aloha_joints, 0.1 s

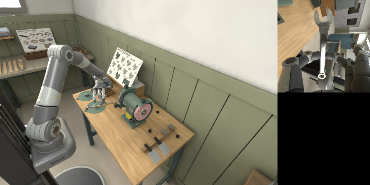R joints -43 37 -8 101 -72 126 119, 414 100 208, -32 -85 -41, -28 -33 90, 12, tips 0 -21 159, 30 94 176, 0 14 161, -30 94 176. Torso joints 759. Base. Camera 125 -645 882, 52 62 -58, 79 -61 5
[-0.757, 0.638, -0.139, 1.763, -1.258, 2.204, 2.078, 0.08, 0.000, -0.021, 0.159, 0.030, 0.094, 0.176, 0.000, 0.014, 0.161, -0.030, 0.094, 0.176, 0.759, 0.000, 0.000, 0.000]

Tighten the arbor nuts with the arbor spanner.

[-0.651, 0.539, -0.146, 1.847, -1.133, 2.044, 2.196, 0.00, 0.000, -0.012, 0.154, 0.030, 0.095, 0.176, 0.000, 0.000, 0.153, -0.030, 0.095, 0.176, 0.759, 0.000, 0.000, 0.000]
